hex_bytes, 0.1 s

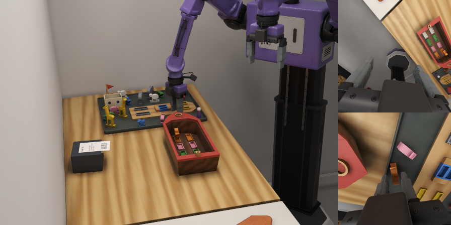R -4 852 1949, 0 100 0, -62 0 78, 30. L 286 493 1474, 0 100 0, -78 0 63, 94. Base. Camera 1739, -2 41 91, 100 4 0

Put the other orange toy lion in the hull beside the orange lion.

7FC805840800800800ADD800800800800800800000800800800
